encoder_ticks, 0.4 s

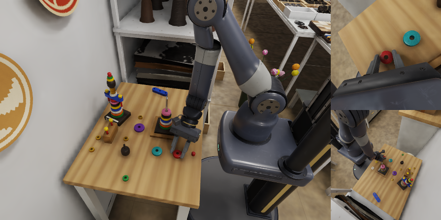R joints 1 47 131 106 35 4, 333 119 18, 19 55 -81, 94 -34 0, 37. Torso joints 471. Base. Camera 310 577 677, 12 -72 -68, -98 -19 2
2062,2586,3535,3248,2450,2090,37,471,0,0,2048

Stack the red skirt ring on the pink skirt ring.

2046,2453,3561,3111,2430,2275,26,472,0,0,2048
